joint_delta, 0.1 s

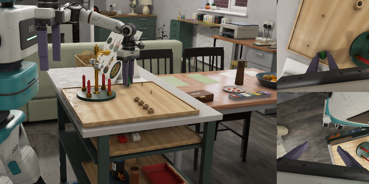R joints -34 134 75 130 -44 88 -102, 260 -160 1123, 0 0 -100, 0 100 0, 128. L joints 110 67 -122 88 -82 76 -15, 466 448 898, 0 0 -100, -55 -84 0, 31. Torso joints 364. Camera 568 -1217 1357, -3 96 -29, 100 4 3

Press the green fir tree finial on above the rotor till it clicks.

R501499500500501501500500 L558503486519515539510490
